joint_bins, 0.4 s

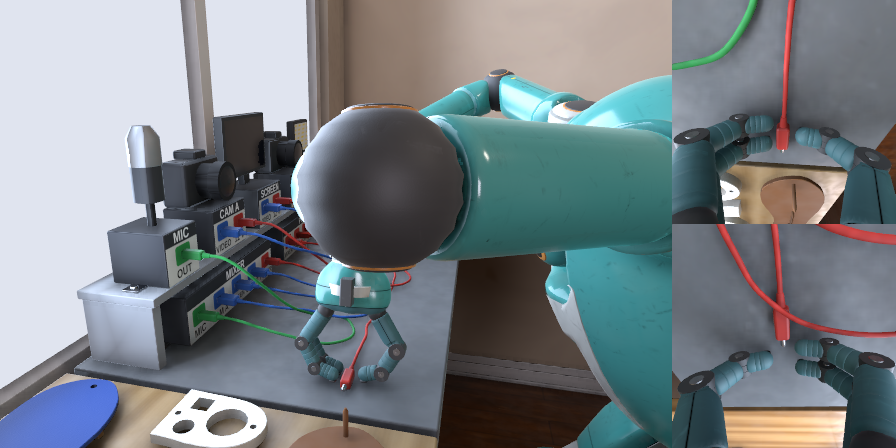R joints 118 98 -100 124 87 -79 49, 425 -375 5, 0 -19 -98, 100 5 -1, 21, tips 0 -19 130, 12 18 130, -12 18 131. L joints 109 75 -82 130 88 -89 82, 401 220 2, 0 19 -98, -100 -2 -1, 21, tips 0 20 129, 12 -18 130, -12 -19 130. Torso joints 359. Base. Camera 274 730 346, 26 -93 -27, -96 -27 -1

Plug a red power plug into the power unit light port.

132 117 127 133 129 126 144 41 128 128 128 128 128 128 128 128 128 128 128 128 128 128 128 128 43 128 128 128 128 128 129 128 128 128 128 128 128 128
